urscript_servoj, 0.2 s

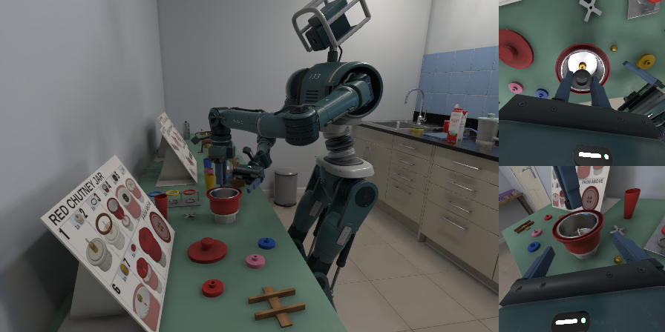R joints 30 23 -79 103 -30 -31 -111, 420 101 98, 65 71 -27, 73 -68 -2, 110. L joints 71 38 -78 96 75 -91 -148, 477 164 152, 1 0 -100, -42 -91 0, 33. Torso joints 444. Base. Camera 557 1110 463, -18 -95 -27, -98 18 0
servoj([0.5272, 0.4038, -1.3806, 1.7995, -0.5149, -0.5420, -1.9298]) # right
rq_move(0) # right
servoj([1.2348, 0.6609, -1.3648, 1.6757, 1.3039, -1.5866, -2.5898]) # left
rq_move(179) # left
set_torso([0.444])
set_base([0.000, 0.000, 0.0000])

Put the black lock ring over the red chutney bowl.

servoj([0.4664, 0.3710, -1.3519, 1.7078, -0.6187, -0.4647, -1.8863]) # right
servoj([1.2349, 0.6605, -1.3645, 1.6761, 1.3041, -1.5872, -2.5889]) # left
rq_move(209) # left
set_base([0.000, 0.000, 0.0001])
